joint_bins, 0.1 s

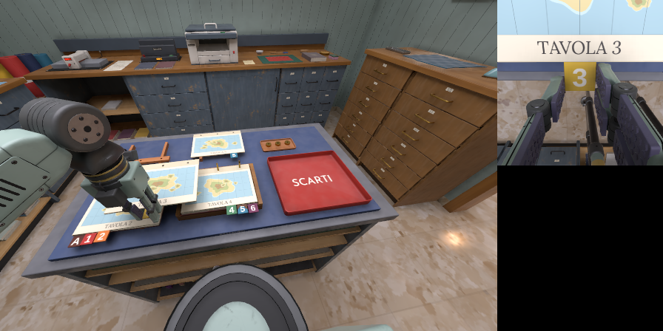R joints -107 105 64 128 61 100 -27, 481 203 978, 0 -1 -100, 0 -100 1, 29. Torso joints 618. Base. Camera 236 -13 1350, 70 -11 -71, -16 -99 0

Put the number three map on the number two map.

123 131 134 118 130 126 145 43 128 128 128 128
